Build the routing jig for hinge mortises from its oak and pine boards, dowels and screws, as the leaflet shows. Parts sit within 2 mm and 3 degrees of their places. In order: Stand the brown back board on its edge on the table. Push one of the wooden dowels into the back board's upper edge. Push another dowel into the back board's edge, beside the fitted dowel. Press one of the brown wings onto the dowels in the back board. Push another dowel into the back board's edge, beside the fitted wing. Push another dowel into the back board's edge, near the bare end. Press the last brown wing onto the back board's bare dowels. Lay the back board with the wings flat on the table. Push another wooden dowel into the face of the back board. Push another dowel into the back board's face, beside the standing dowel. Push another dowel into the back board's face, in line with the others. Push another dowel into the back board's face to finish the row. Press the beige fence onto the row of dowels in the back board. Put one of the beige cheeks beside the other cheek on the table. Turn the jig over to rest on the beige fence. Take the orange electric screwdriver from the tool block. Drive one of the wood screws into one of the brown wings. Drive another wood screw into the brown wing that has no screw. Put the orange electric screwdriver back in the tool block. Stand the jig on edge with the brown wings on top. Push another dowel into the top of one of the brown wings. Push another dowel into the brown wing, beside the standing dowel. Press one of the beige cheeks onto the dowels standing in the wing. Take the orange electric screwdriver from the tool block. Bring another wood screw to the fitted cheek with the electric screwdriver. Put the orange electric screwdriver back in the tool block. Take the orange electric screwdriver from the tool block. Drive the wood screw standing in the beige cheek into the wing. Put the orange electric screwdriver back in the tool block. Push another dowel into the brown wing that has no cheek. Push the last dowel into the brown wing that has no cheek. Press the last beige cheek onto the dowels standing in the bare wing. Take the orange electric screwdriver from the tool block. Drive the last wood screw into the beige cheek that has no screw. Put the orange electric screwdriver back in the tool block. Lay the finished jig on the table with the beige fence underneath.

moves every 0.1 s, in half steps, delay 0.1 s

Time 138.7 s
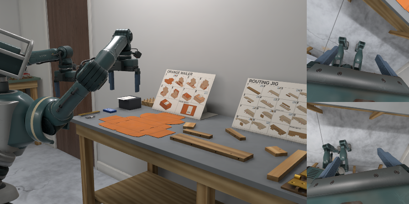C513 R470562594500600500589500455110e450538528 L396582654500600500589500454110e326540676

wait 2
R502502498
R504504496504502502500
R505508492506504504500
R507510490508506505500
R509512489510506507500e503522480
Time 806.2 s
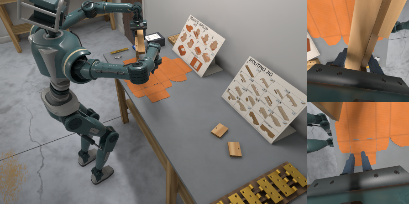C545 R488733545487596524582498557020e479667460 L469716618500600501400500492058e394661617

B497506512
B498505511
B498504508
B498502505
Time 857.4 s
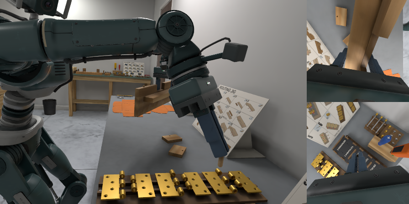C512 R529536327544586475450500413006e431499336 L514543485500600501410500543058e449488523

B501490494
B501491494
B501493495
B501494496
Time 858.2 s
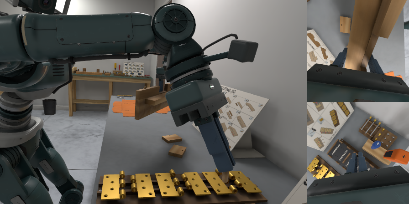C512 R527536316543586474448500415006e429499328 L517543475500600501411500545058e453488515

B500495496
B501492495
B501491495
hold
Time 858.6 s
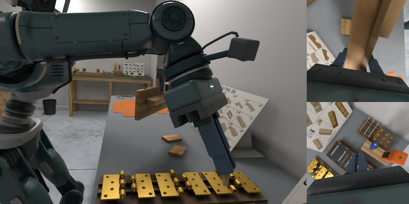C512 R527536313543586473447500415006e429499326 L518543473500600500411500546058e454488512

hold
hold
hold
hold
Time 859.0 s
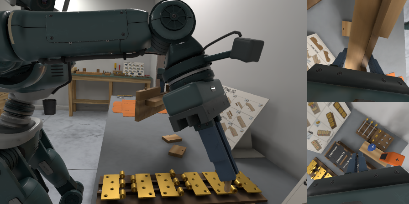C512 R526536311543586473446500416006e428499324 L518543470500600501412500547058e454488511

hold
hold
L498500501500500500500
hold
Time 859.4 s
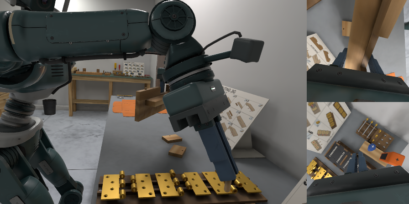C512 R526536311543586473446500416006e428499324 L518543470500600501412500547058e454488511

hold
L485514506500494500500
L470536513500486500500
L457556521498478501500
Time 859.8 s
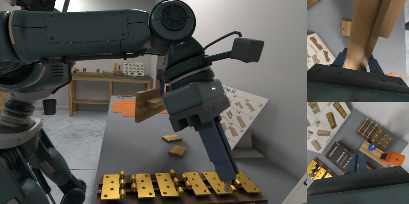C512 R526536311543586473446500416006e428499324 L517545471501600501411501545058e454488513

L449566523498476501500
L441574526499474503500
L443576525499474503500
L447578524499472503500
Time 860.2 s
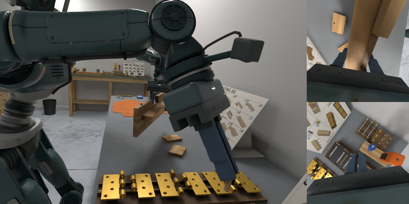C512 R526536311543586473447500415006e428499324 L507560475501600501404501529058e453490526

L452580521499474503500
L464578514498476501500
L477574509498478501500
L490560503
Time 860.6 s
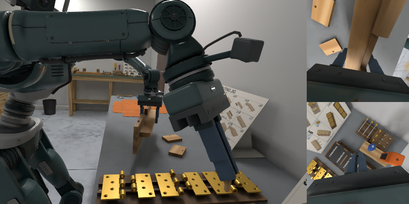C512 R526536311543586473447500416006e428499324 L497578480501600501400501509058e452496533

L498542501500496500500
L500522500
L500506500
L500506500500500500500
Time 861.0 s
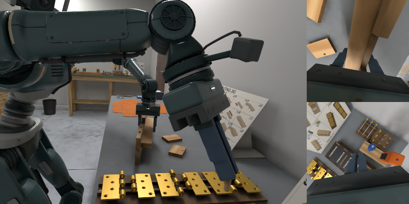C512 R526536311543586473446500416006e428499324 L496587480500600501400500503058e452501533

hold
hold
hold
L500504500500500500510
